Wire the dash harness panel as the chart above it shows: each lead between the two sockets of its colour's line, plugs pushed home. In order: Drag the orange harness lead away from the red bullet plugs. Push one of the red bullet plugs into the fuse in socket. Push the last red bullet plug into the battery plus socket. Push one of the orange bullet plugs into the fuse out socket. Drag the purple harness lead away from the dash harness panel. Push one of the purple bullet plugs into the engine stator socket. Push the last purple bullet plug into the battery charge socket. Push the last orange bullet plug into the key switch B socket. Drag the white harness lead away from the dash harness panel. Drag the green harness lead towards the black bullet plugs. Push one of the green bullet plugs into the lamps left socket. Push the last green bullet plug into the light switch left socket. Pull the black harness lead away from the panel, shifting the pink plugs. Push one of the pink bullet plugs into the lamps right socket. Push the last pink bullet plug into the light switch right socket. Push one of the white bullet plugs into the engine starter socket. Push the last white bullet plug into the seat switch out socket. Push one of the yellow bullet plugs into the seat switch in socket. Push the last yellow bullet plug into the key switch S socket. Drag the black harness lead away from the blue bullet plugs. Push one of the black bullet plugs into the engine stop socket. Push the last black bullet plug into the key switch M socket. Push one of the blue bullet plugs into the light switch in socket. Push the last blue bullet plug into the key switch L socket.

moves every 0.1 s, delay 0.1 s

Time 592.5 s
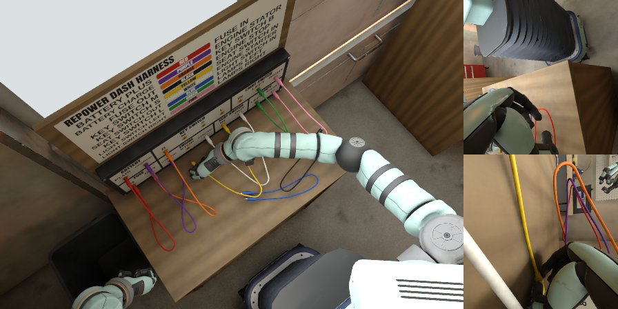C572 R468768323449579533437491423002t514528589i515548591m506537561e576726319 L438732247462580547409458498011t514477590i514444591m505464563e446674159

R502500500t502507498i502492497m500500497
R502496500t502512494i502487493
R502490500t503515492i503485491m500500497
R502478500m500500497
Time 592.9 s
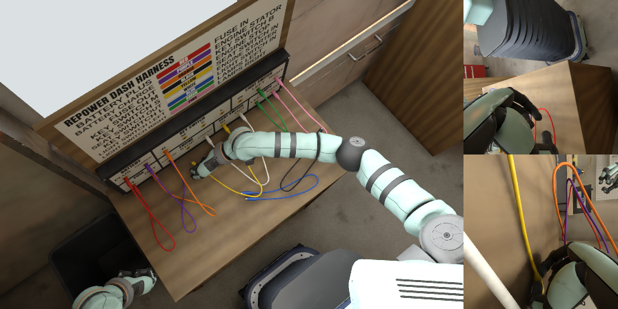C572 R469767324449579533437491423001t514529590i517548592m506537558e576725319 L438732247462580547409458498011t514477590i514444591m505464563e446674159

R504468500500501499500t502511495i502489494
R509459502500503498500t502508497i502492496m500500498
R514455503500505498500m500500498
R523464506500509496500t501510495i502490494
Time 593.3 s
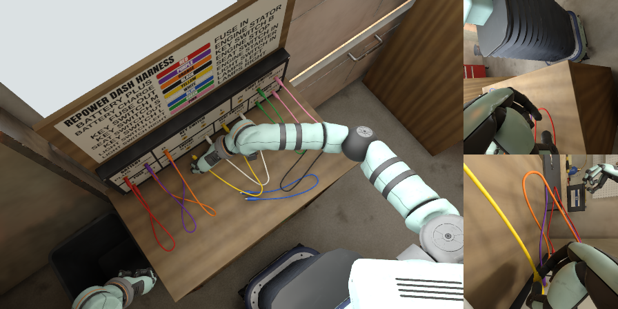C572 R471753324451580535434493425001t515528590i516547592m506537555e578718324 L438732247462580547409458498011t514477590i514444591m505464563e446674159

R531476509500512494500t501512494i501489493m500501498e522475516
R531479512500512493500t501513493i501487492
R526479515499511494500t502514492i501486491
R510485519499508496500t503515491i501484489
